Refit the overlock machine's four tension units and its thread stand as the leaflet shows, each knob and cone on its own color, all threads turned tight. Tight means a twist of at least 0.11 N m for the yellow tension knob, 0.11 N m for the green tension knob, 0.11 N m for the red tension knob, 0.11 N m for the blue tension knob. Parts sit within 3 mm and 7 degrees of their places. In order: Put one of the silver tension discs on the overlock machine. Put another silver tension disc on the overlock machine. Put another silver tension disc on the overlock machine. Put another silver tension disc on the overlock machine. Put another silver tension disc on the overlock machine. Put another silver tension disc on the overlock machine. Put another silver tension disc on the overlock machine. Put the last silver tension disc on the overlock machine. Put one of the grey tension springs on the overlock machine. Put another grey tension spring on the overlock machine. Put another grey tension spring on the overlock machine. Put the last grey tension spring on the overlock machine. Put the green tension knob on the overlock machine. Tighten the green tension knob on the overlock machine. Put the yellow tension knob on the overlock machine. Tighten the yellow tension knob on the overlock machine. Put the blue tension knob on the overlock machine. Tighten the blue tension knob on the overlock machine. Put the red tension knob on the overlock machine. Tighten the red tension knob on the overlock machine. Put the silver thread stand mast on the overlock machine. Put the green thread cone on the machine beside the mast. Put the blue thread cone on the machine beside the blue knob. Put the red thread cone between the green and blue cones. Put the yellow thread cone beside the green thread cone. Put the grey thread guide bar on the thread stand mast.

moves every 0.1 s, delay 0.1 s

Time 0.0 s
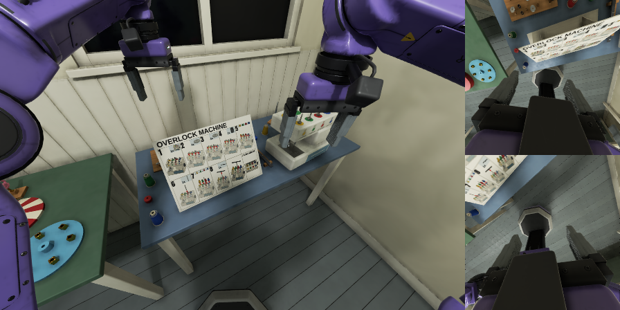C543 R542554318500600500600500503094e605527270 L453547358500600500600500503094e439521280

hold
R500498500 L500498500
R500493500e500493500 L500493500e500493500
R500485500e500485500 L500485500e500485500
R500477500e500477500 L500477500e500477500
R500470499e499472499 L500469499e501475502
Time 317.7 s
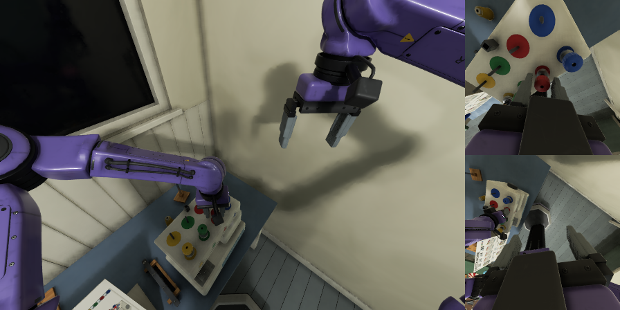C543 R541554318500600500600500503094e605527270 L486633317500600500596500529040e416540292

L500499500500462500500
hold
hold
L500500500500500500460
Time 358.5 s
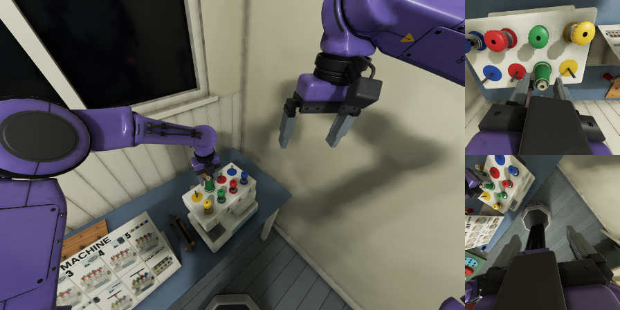C543 R541554318500600500600500503094e605527270 L477628351499600500412499452050e439530290

L500451500
L500443500
L500443500
L499451500
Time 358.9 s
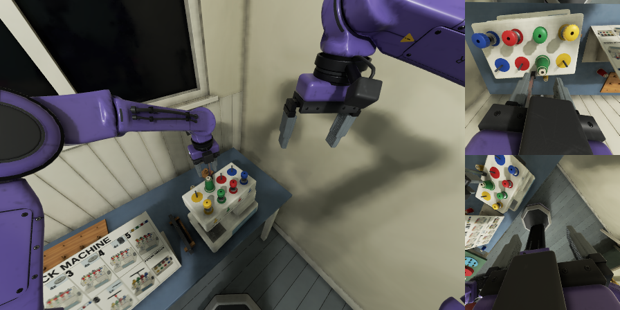C543 R541554318500600500600500503094e605527270 L477611351499600500412499452050e437524284

L500462500
L500477500
hold
hold
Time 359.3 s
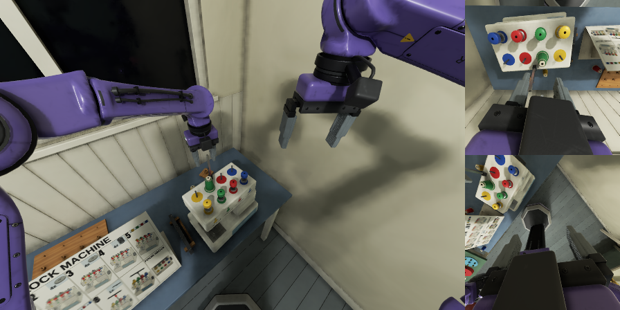C543 R541554318500600500600500503094e605527270 L477601351499600500412499452050e437522282

hold
hold
B500500502
B500500510
B500500523
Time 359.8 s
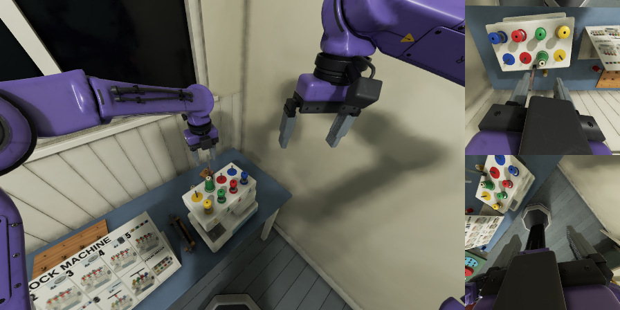C543 R541554318500600500600500503094e604527270 L477601351499600500412499452050e437522282

L498500500 B500500537
R497500500 B500500549
B500500559
R497500500 L498500500 B500500568
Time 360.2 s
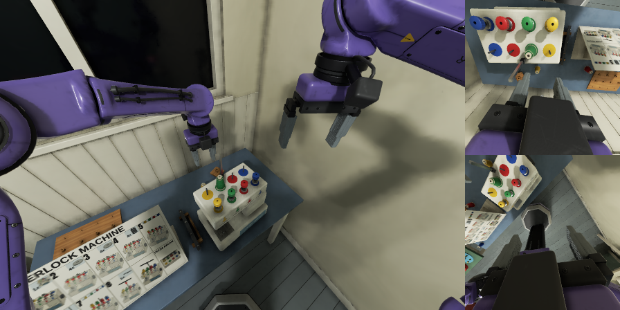C543 R541554318500600500600500503094e605527270 L477601351499600500412499452050e436522281

L498500499 B500500575
B500500581
B500500584
B500500585
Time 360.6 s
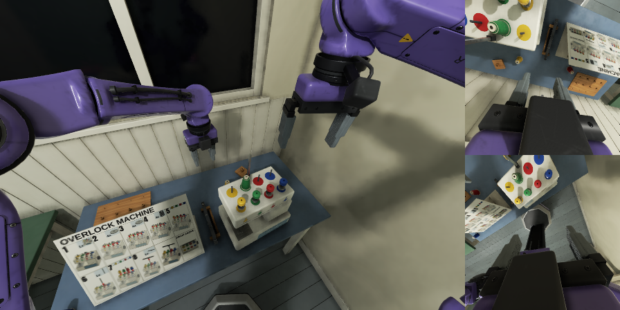C543 R541554318500600500600500503094e604527270 L476601351499600500412499452050e436522281

B500500584
B500500581
B500500576
B500500569
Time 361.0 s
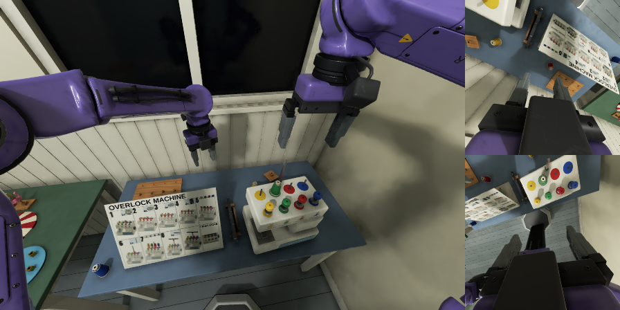C543 R541554318500600500600500503094e605527270 L476601351499600500412499452050e436522281

B500500561
L501500500 B500500551
B500500539
L502500500 B500500526
